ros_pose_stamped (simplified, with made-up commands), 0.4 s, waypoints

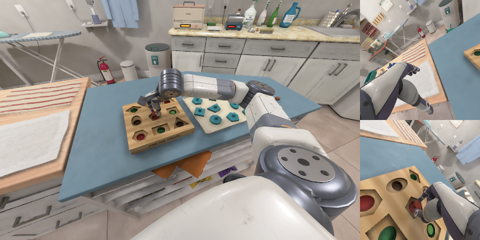R 530 -164 1005, 4 1 -100, 98 21 4, 10, tips 15 30 124, 15 65 125, 7 45 63, -10 43 56, -22 41 51. L 524 219 1253, 0 0 -100, -100 0 0, 96, tips 15 12 123, 21 -106 124, 4 -106 125, -13 -107 122, -28 -104 102. Base. Camera 118 -42 1394, 58 -37 -73, -53 -84 0
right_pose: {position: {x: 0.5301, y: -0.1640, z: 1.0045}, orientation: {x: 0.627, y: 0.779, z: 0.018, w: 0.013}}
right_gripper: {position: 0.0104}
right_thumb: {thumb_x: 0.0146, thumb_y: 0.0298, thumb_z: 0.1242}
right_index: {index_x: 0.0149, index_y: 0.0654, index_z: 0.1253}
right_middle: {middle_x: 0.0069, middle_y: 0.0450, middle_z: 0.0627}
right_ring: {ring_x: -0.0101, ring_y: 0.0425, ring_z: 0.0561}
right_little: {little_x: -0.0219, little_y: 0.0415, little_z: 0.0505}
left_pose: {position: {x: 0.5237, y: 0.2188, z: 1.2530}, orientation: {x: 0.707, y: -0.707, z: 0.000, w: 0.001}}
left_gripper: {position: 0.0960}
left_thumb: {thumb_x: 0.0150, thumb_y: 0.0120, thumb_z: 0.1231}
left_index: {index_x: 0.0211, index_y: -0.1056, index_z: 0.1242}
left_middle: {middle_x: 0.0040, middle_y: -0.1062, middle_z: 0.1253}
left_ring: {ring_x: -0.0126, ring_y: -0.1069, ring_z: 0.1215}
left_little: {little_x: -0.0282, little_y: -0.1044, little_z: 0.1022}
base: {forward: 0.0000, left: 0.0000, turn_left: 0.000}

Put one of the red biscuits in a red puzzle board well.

right_pose: {position: {x: 0.5295, y: -0.1646, z: 0.9947}, orientation: {x: 0.626, y: 0.780, z: 0.019, w: 0.014}}
right_gripper: {position: 0.0119}
right_thumb: {thumb_x: 0.0145, thumb_y: 0.0276, thumb_z: 0.1242}
right_index: {index_x: 0.0149, index_y: 0.0676, index_z: 0.1253}
right_middle: {middle_x: 0.0069, middle_y: 0.0446, middle_z: 0.0630}
right_ring: {ring_x: -0.0106, ring_y: 0.0420, ring_z: 0.0559}
right_little: {little_x: -0.0211, little_y: 0.0406, little_z: 0.0512}
left_pose: {position: {x: 0.5231, y: 0.2177, z: 1.2529}, orientation: {x: 0.707, y: -0.707, z: 0.000, w: 0.000}}
